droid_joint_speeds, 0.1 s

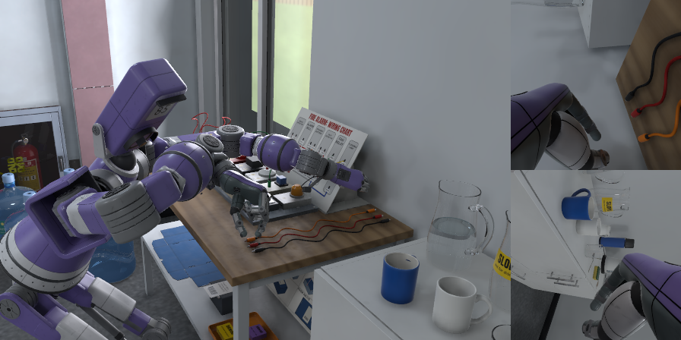R joints 155 45 -94 125 55 -115 36, 511 -246 1046, 14 -79 -59, 99 15 3, 6, tips 15 32 124, 16 62 126, 6 43 74, -10 40 66. L joints 127 44 -96 71 32 -48 5, 777 370 901, 42 73 -54, -88 48 -3, 6, tips 15 -32 124, 15 -63 126, 6 -44 74, -10 -40 66. Torso joints 267. Base. Camera 660 -1181 1552, -14 92 -36, 99 15 1

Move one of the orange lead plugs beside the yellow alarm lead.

[0.20, 0.05, -0.25, 0.23, 0.03, -0.02, 0.02, 0.94, 0.000, 0.000, 0.000, 0.000, 0.000, 0.000, 0.000, 0.000, 0.000, 0.000, 0.000, 0.000, -0.22, -0.29, -0.07, -0.72, -0.08, 0.49, -0.10, 0.93, 0.000, 0.000, 0.000, 0.000, 0.000, 0.000, 0.000, 0.000, 0.000, 0.000, 0.000, 0.000, -0.003, 0.000, 0.000, 0.00]
